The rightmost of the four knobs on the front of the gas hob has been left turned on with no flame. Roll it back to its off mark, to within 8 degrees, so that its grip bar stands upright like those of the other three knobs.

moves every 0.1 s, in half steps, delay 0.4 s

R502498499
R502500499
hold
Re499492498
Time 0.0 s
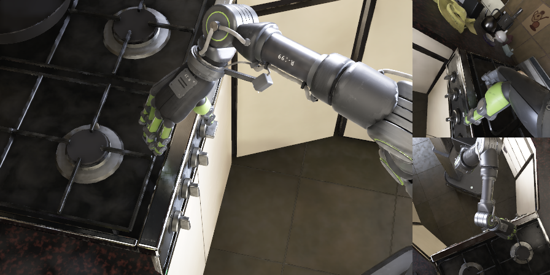C557 R483739411500600500415500448083t516498613i525600610m507602614r489602610l471598591e563690380

hold
Re497484500
Re497480500
Re497476500
Re496476501
Re494472499
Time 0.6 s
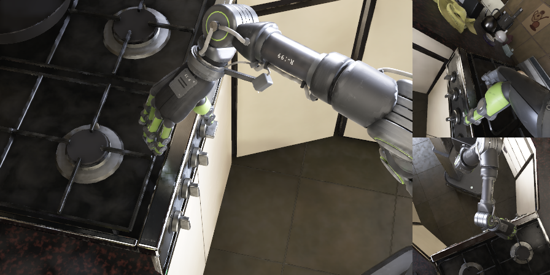C557 R483740411500600500415500448083t516498613i525600610m507602614r489602610l471598591e563689380

R502500499e493470500
Re493466500
R502500499e492464503
Re491462502
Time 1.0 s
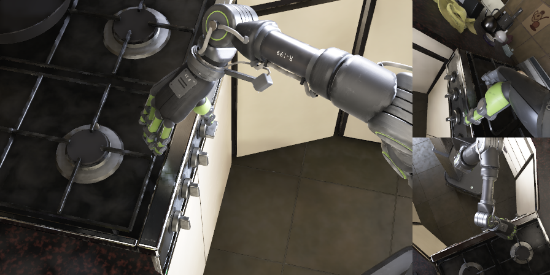C557 R483740411500600500415500448083t516498613i525600610m507602614r489602610l471598591e562685380

Re490462503
Re488460504
Re488458507
Re488460507
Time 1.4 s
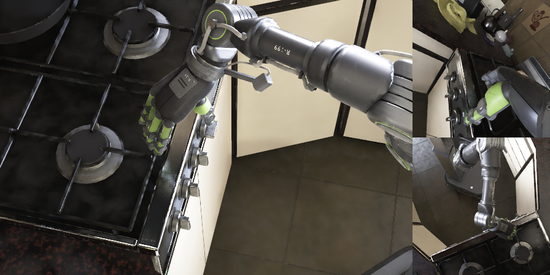C557 R483740411500600500415500448083t516498613i525600610m507602614r489602610l471598591e561678380

Re486462505
Re485462506
Re484460509
Re483460510
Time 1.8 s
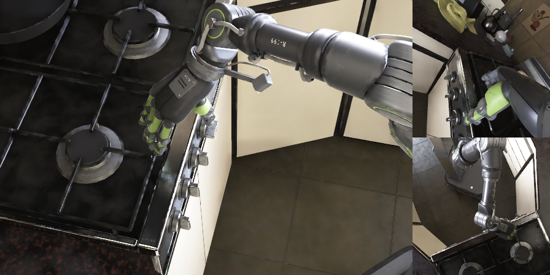C557 R483740411500600500415500448083t516498613i525600610m507602614r489602610l471598591e558669381

Re483462510
Re483464510
Re481464511
Re480464513
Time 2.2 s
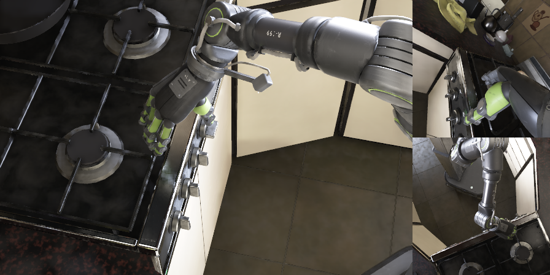C557 R483740411500600500415500448083t516498613i525600610m507602614r489602610l471598591e555661383

Re480464513
Re480466513
R502498499e479466515
Re479466515
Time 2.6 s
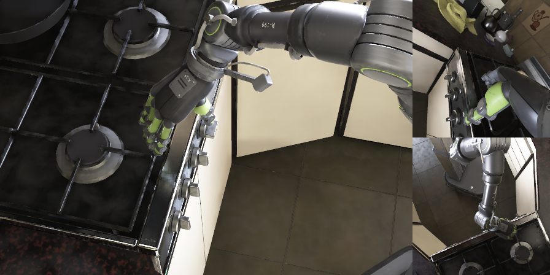C557 R483740411500600500415500448083t516498613i525600610m507602614r489602610l471598591e552654385

Re478468514
Re480474513
R502496499e483478510
Re488484507
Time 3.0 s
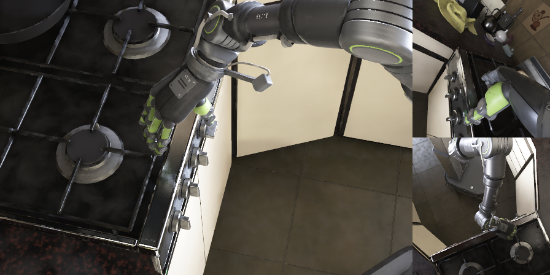C557 R483740411500600500415500448083t516498613i525600610m507602614r489602610l471598591e547646388

Re490486507
Re492490506
hold
Re495494504
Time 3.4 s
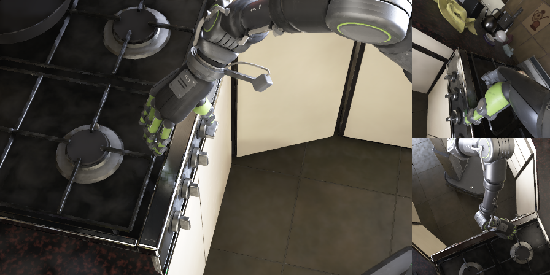C557 R483740411500600500415500448083t516498613i525600610m507602614r489602610l471598591e543641390

hold
hold
hold
hold
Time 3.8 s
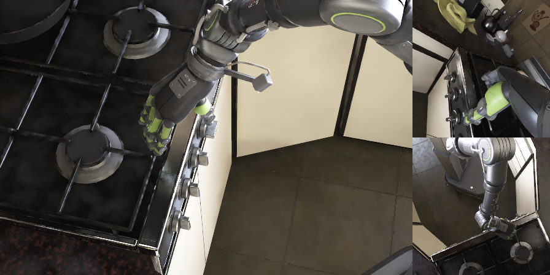C557 R483740411500600500415500448083t516498613i525600610m507602614r489602610l471598591e541638391

R512500503495502516500t500505500i500496501m500495500r500496501l501497502
R522504509490504530500t500511500i500491503m500489500r500490501l501493504
R530508513489504538500t500512500i500490503m500488500r500489501l501492504
R530512513490506540500t500511500m500488500r500488500l500492504
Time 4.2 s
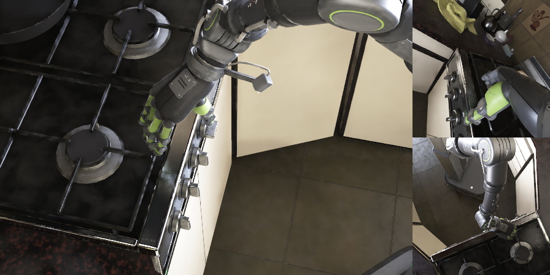C557 R483740411500600500415500448083t516498613i525600610m507602614r489602610l471598591e541638392

R528518511491508539500t500511500i500491502m500488500r500488500l500492503
R527522510493508538500t500510500i500488502m500488500r500488500l500491503
R527524510494508539500t500509500i500488501m500488500r500489500l501491503
R528526511494508539500t500509500i500489501m500495500r500495500l501492502
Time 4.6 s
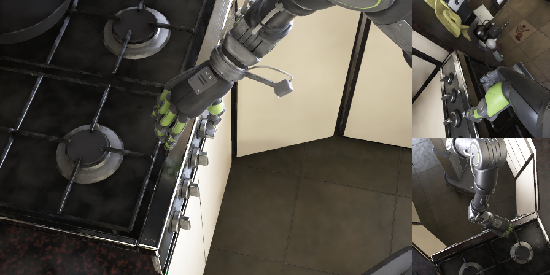C557 R487741413479598493416479451067t516508614i525592612m506591614r489591611l472591594e541636399

R528528511495510536500t500507500i500495500m500496500r500496500l500497501
R528530511495512536500t501507499i500496500m500497500l500497501
R526530511493512538500t500501500i500499500m500498500
R527530513493512538500t500504499i500499500m500498500
